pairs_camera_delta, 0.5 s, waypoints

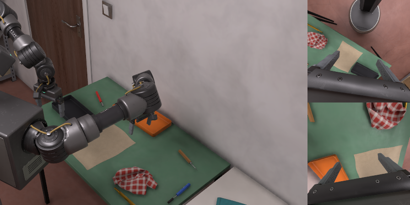R -66 119 1868, -18 77 61, -70 34 -63, 110. L -440 29 1651, -5 79 61, -88 -32 34, 110. Base. Camera 2182, 5 -79 -61

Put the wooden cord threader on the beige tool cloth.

R: position x=+35 y=-18 z=-7 rotation rx=-0.3 ry=+2.4 rz=-7.5 | L: position x=+0 y=+0 z=+0 rotation rx=+0.0 ry=+0.1 rz=-0.1
